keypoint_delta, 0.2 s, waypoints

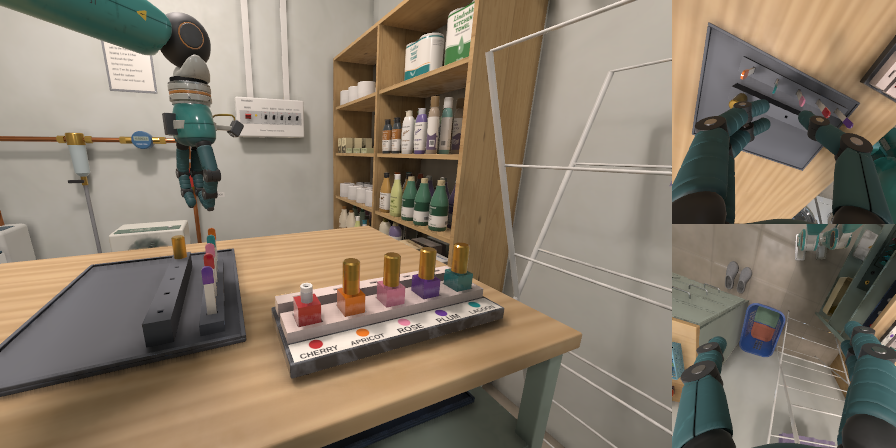R 347 -139 -130, 0 100 0, -70 0 71, 126, tips 0 -75 146, 12 74 147, -12 74 147. L -224 77 476, 0 100 0, 70 0 -71, 31, tips 0 25 146, 12 -24 147, -12 -23 147. Base. Head 45 14. Camera 238, 0 25 97, 100 0 0

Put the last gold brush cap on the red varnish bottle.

R500500500i500500500m500500500 L460502523503501516493499489t500500500i500500500m500500500 B500500500 E499500
